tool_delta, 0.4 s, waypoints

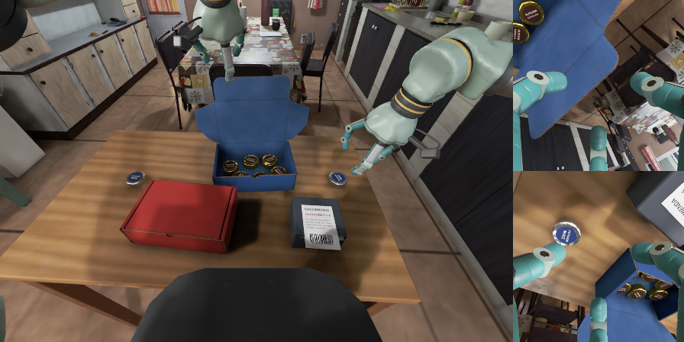R 252 342 385, -19 97 16, -98 -17 -9, 69, tips 0 -42 147, 37 21 146, -37 21 146. L -78 169 534, -6 85 52, -98 -16 15, 67, tips 0 42 147, 36 -21 147, -36 -21 146. Base. Head 0 45. Camera 518, 0 71 70, 100 0 0

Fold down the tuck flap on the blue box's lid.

R499500500500501501499t500501500i500500500m500500500 L417476531493473529503t500501500i500500500m498499500 B500500500
